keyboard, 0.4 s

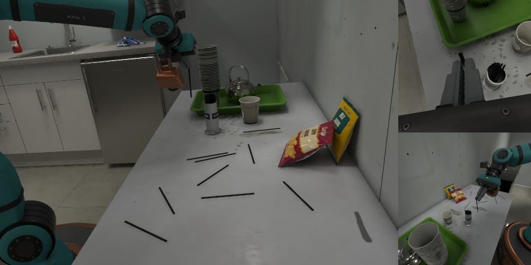R -60 191 1039, 24 70 67, 96 -5 -28, 3. Camera 431, -4 38 92, 99 11 0

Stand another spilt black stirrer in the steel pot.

> d24 f9 s10 i8 e2 l1 x3
